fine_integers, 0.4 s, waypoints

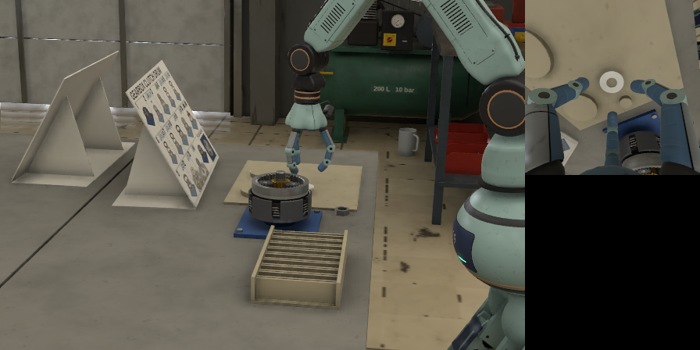R 380 -224 70, 1 1 -100, -33 94 0, 66, tips 0 -46 146, 33 19 147, -33 19 147. Base. Camera 548 1740 644, -3 -96 -29, -100 3 1
37992,-22394,6987,-5285,30895,61,6588,0,-4625,14647,3291,1919,14652,-3329,1927,14666,0,0,0

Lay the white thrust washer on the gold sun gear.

37980,-22794,5187,-5263,30896,-49,5633,0,-3795,14581,2905,1668,14541,-2941,1675,14554,43,48,-1
